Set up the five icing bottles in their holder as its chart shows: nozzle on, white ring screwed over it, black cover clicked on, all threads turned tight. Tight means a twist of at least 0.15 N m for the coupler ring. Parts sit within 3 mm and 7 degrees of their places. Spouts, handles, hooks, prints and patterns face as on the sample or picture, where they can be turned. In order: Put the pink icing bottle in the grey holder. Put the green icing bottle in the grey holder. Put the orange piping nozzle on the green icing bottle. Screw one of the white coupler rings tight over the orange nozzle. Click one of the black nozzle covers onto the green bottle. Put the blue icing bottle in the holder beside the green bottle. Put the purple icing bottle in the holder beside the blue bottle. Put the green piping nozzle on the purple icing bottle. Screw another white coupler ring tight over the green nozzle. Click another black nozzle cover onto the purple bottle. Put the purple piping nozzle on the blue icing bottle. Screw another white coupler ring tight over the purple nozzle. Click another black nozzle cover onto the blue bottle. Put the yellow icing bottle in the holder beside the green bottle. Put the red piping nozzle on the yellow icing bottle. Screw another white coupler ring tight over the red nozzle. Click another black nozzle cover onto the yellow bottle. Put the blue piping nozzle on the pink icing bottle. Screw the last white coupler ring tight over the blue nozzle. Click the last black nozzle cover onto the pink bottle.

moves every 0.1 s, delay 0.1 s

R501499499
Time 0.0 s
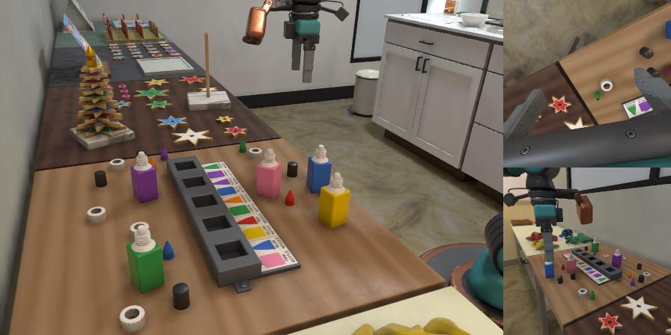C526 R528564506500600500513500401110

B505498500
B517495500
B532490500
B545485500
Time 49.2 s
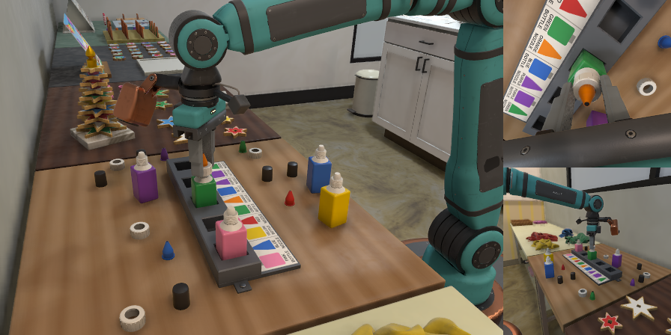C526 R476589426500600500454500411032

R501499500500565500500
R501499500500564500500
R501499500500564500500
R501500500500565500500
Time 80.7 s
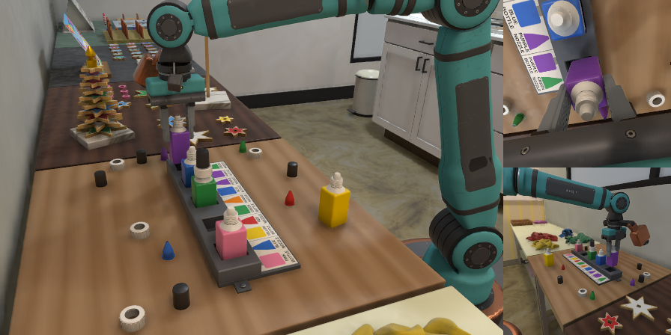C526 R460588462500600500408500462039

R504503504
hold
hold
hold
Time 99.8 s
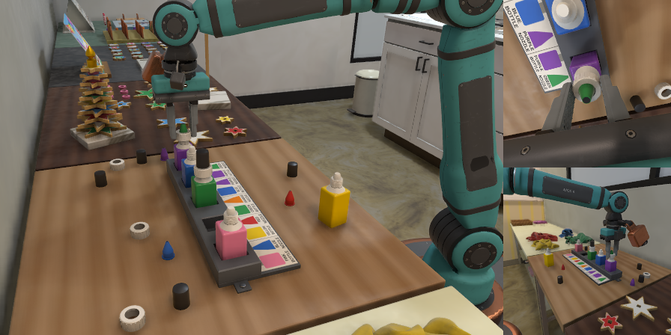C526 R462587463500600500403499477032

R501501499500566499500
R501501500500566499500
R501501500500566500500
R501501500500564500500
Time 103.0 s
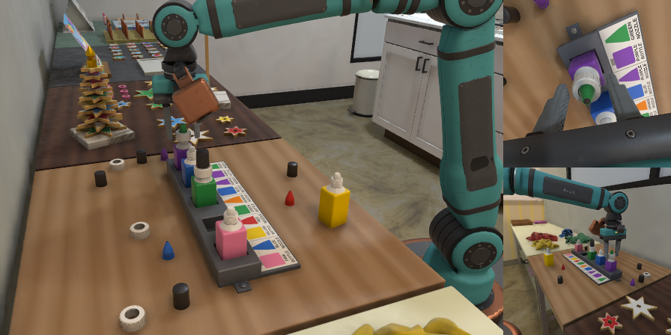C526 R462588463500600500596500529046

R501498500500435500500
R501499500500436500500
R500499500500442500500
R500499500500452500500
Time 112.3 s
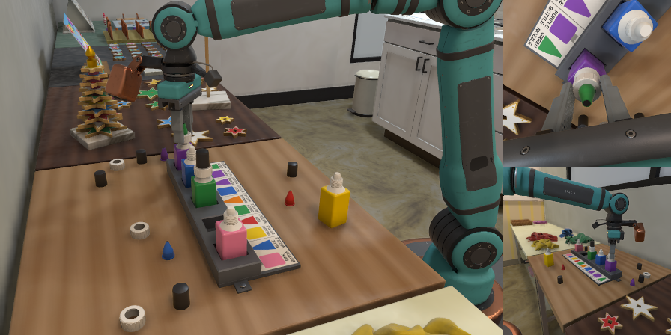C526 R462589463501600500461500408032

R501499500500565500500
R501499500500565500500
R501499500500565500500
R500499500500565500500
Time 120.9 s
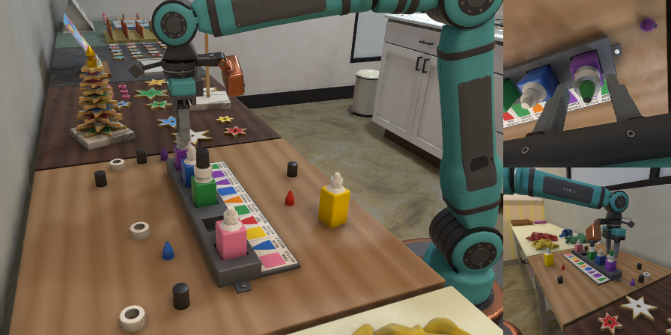C526 R462585463500600500470500596046

R481474513500482500493
R469492521500480500500
R462508527500479500500
R458525530500478500500
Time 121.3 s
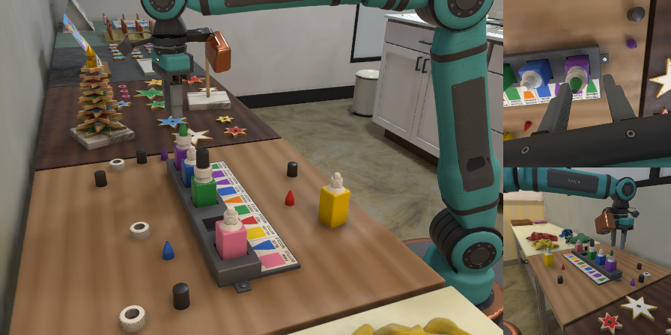C526 R455576467500600500451500587039

R458535530500477500500
R463541527500478501500
R469541522500480501500
R478538516500483501500
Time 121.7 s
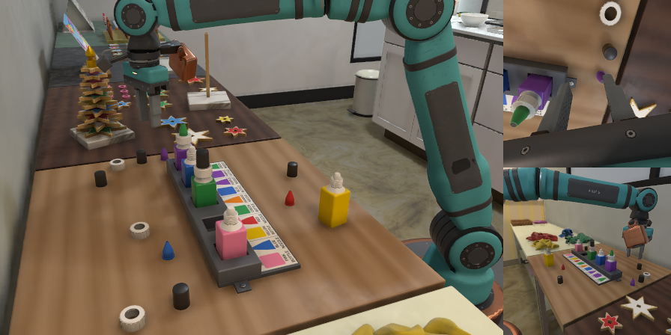C526 R439587478500600500428501569039

R486532510501486501500
R493523506501490501500
R497515502501493500500
R499506501500496500500
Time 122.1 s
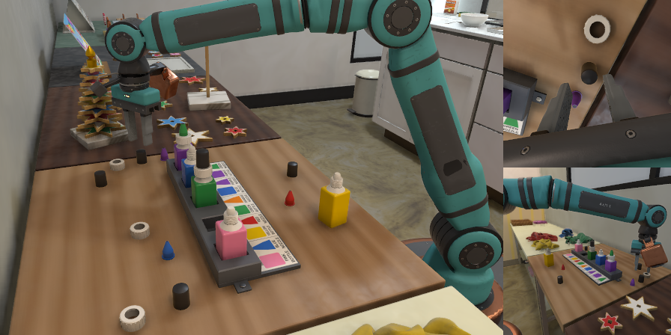C526 R433600483500600500416500554039

hold
hold
hold
hold
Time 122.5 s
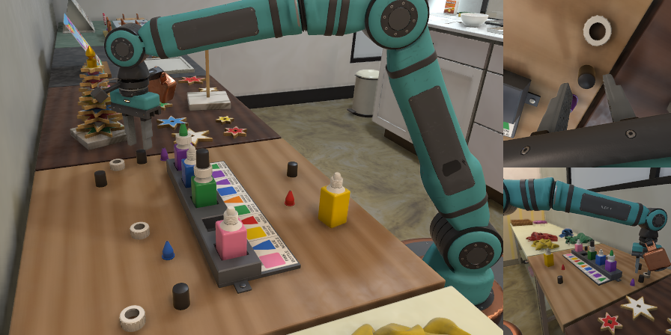C526 R432602483500600500414500551039

R501503499
R502508499
R502515499
R501519499
R501517500
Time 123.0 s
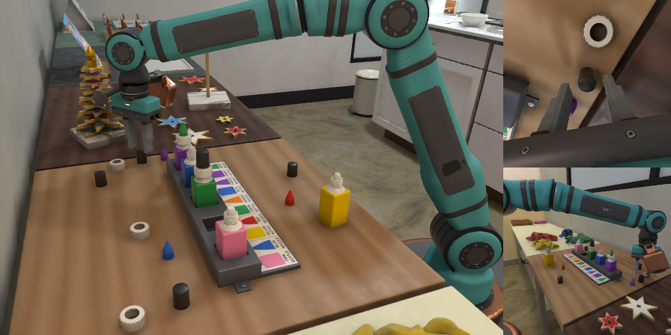C526 R432605483500600500414500551039

R501511500
R501504500
hold
hold
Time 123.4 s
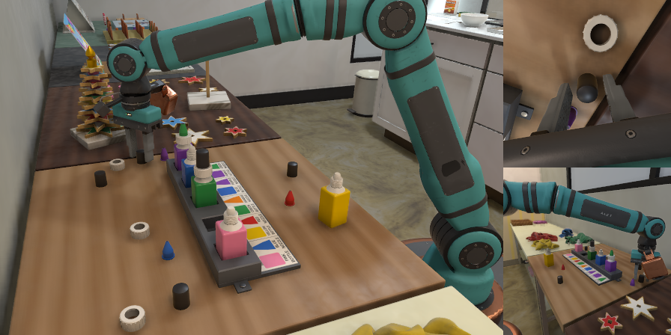C526 R432610483500600500414500551039

R501499499500500500473
hold
hold
hold
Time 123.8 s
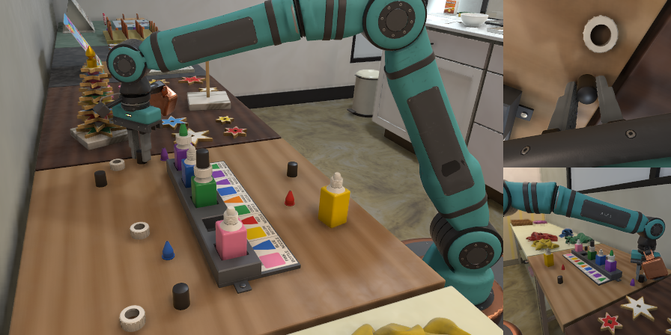C526 R432610483500600500414500551023

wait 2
R502493499500497500500
R505487497500493500500
R511476493500489501500
R517466489500485501500
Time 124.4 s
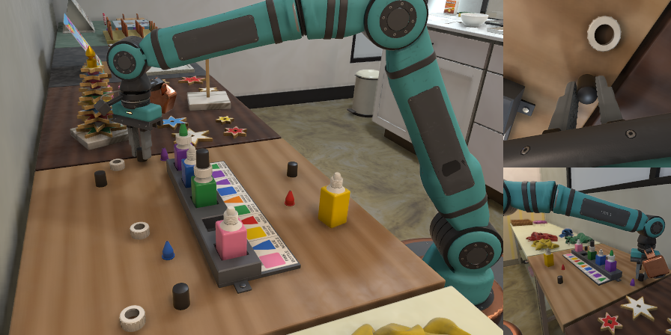C526 R433608483500600500411500546023

R523455484500482500500
R528450480500479500500
R532448477500477500500
R534448477500477500500
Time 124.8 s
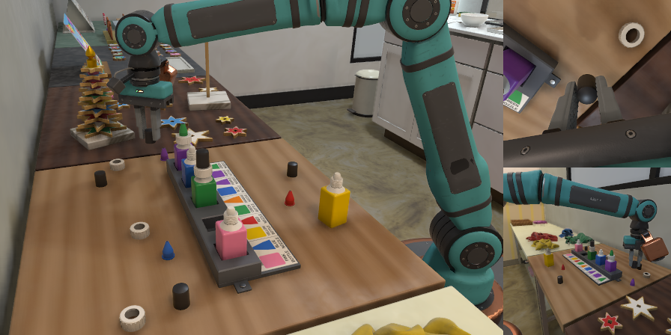C526 R443590476500600500402500520023

R534452477500477500500
R533457477500477500500
R531467478500477500500
R528477481500478500500
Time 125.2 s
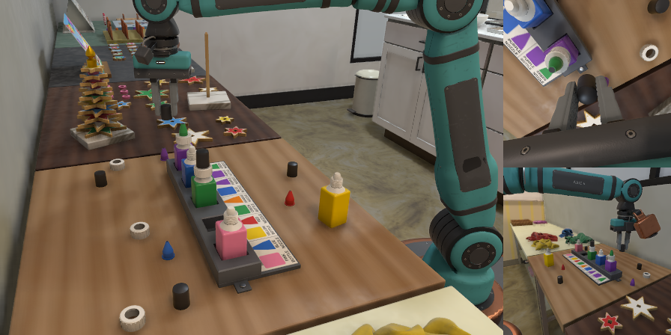C526 R454576469500600500400500494023

R522492485500480499500
R516504490500482499500
R509511494500486500500
R505511497499490500500
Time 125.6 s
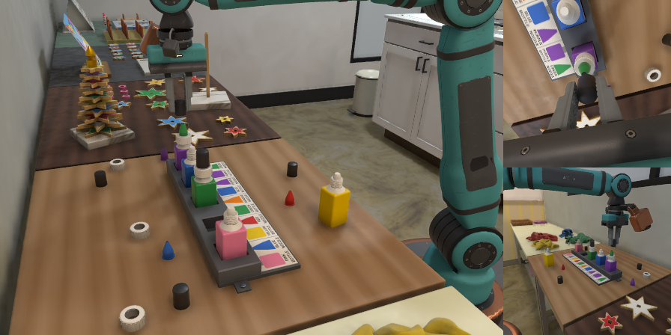C526 R461574463500600500406500467023

R502506499499494500500
hold
hold
hold
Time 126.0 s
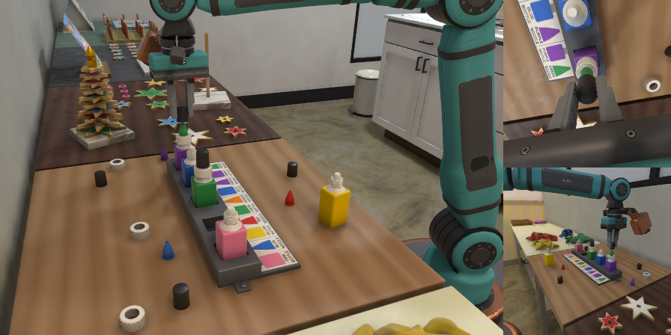C526 R462576463501600499407500462023

R502504500
R502509500
R501515500
R501517500
R501518500
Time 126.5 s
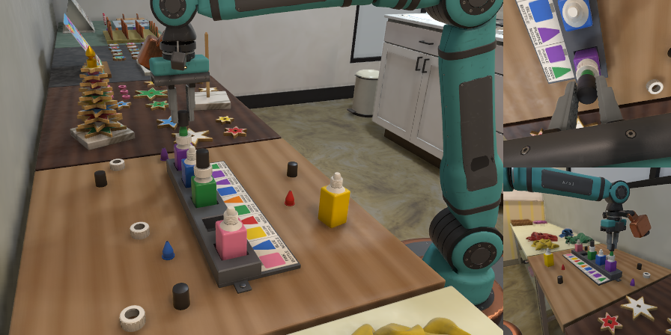C526 R462579463501600499407500462023

R501517500
R501513500
R501512500
R501512500500500500500
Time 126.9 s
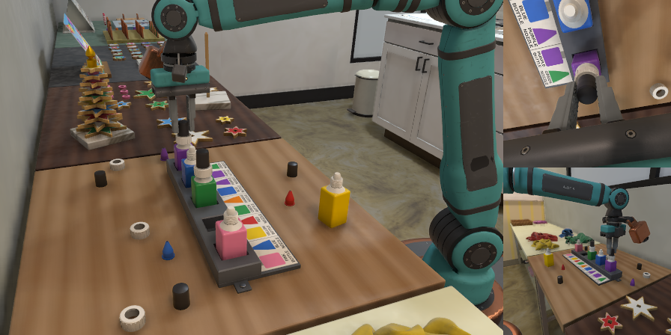C526 R462584463500600500407500462023

hold
R501507500
R501502500
R501496500
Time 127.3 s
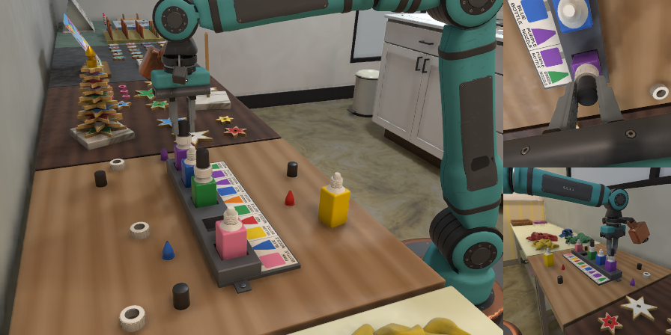C526 R462585463500600500407500462023

R501491500
R501488500
R502488500
R502492500
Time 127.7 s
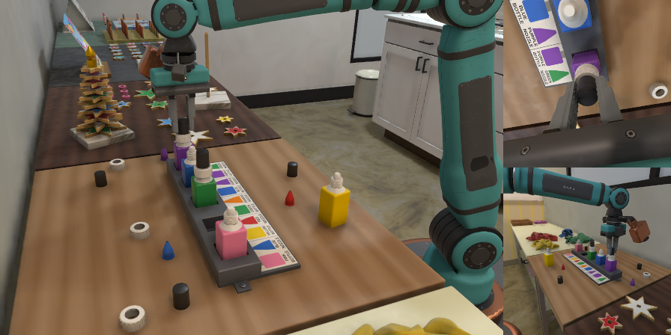C526 R462583463500600500407500462023

hold
R501497500
hold
hold
R501502500
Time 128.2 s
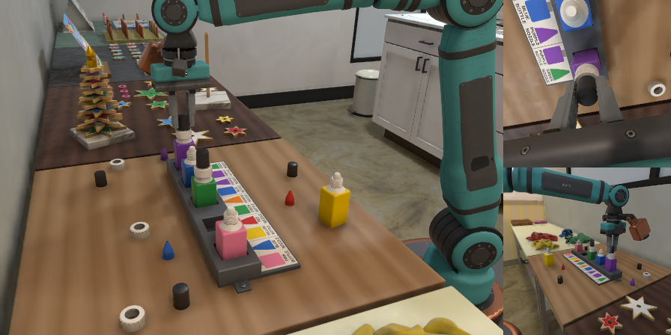C526 R462581463500600500407500462023

R501506500
R501508500
R501507500
hold
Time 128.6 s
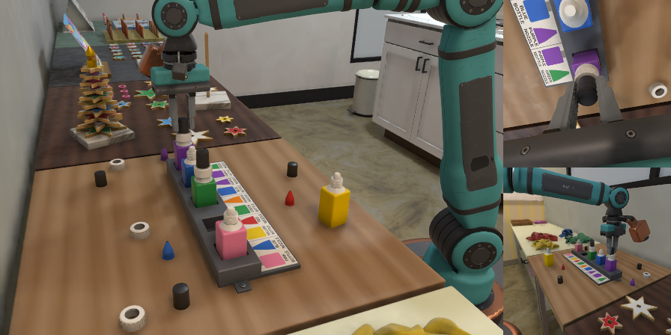C526 R462583463500600500407500462023

R501502500500500500517
hold
hold
hold
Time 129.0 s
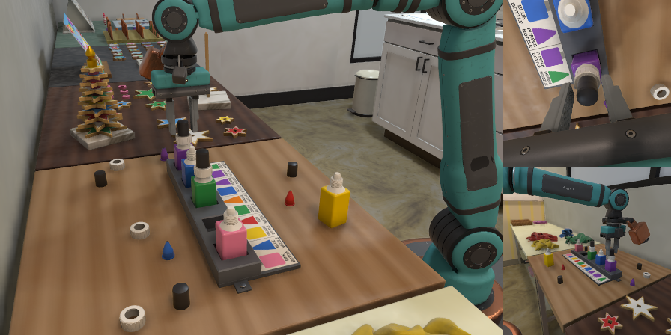C526 R462585463500600499407500462040

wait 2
R499497502500495500500
R497496505500490500500
R493499511500484500500
R489504518500480500495
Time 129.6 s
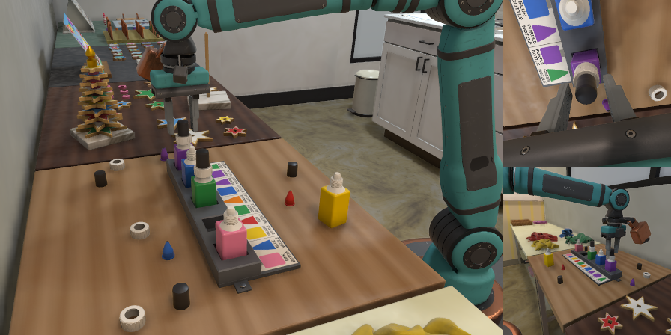C526 R461584464500600500410500457040

R484512526500477500500
R480517532500477500500
R479522533500477501500
R479523533500478501500
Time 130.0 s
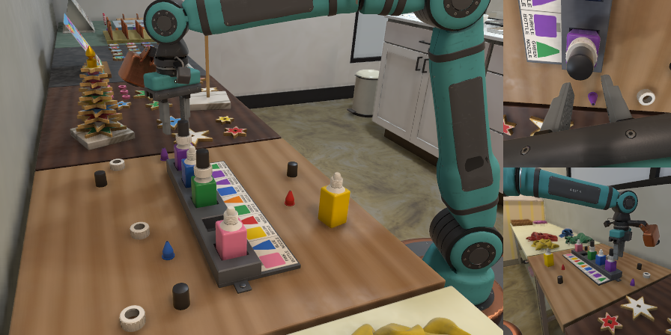C526 R456588472501600500425500434035

R482522529500477501500
R484520525501477500500
R488517519501477500500
R491514514500478500500
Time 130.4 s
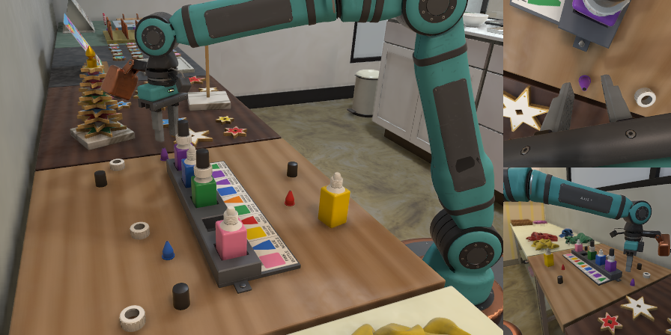C526 R448597483500600499447500415035

R495510509500481501500
R498506504500485501500
R500503501500491501500
R501500500500496500500
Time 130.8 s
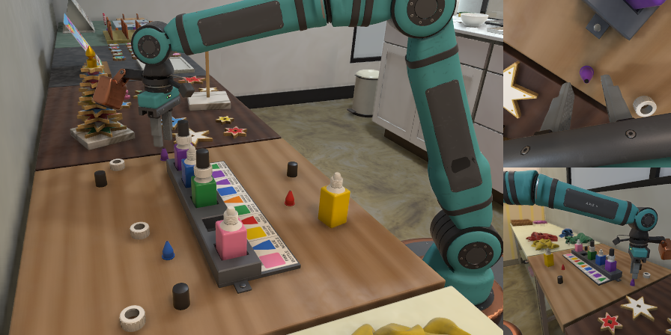C526 R445602488500600500472500404035

hold
hold
hold
R500504499
R500510499
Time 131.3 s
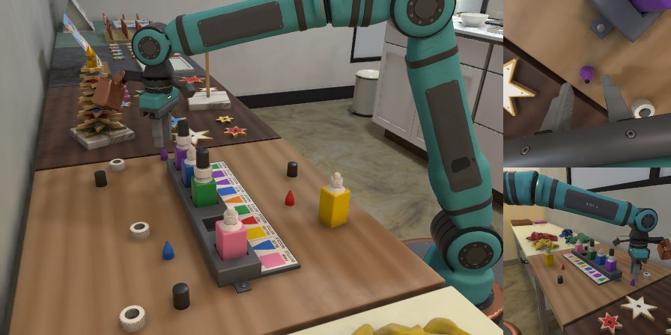C526 R445602488500600500473500404035

R500518499
R501521500
R501518500
R501512500
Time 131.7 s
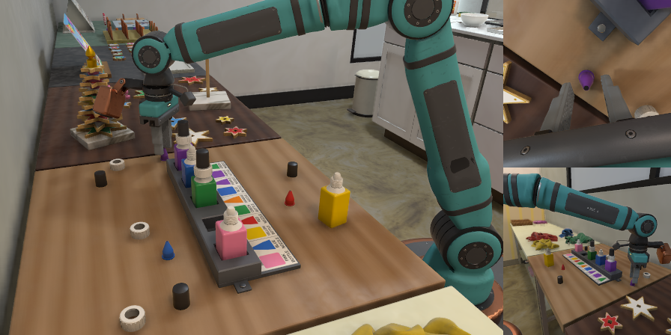C526 R445608488500600500473500404035

hold
hold
hold
R501499499500500500480
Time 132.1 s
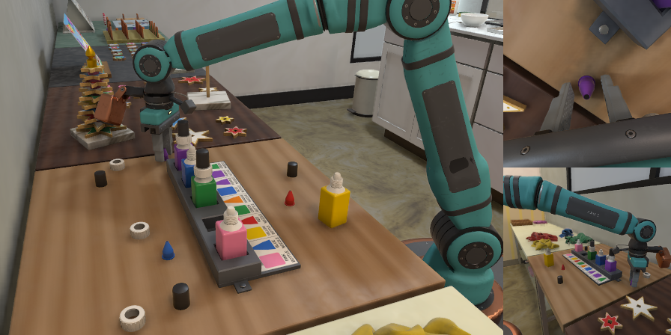C526 R445611488500600500473500404035

hold
hold
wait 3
R501493500500497500500
R501486500500494500500
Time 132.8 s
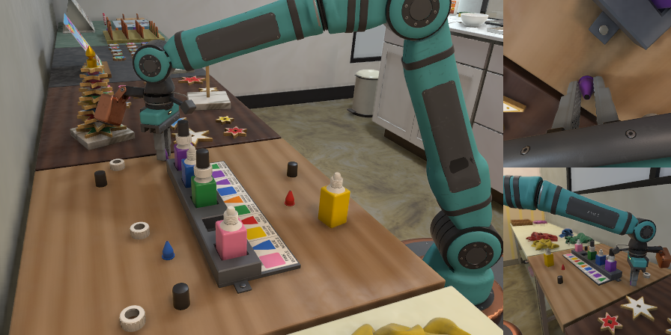C526 R445611488500600500473500404017

R501473500500490500500
R502462499500487501500
R504449494500483500500
R507443488500479500500
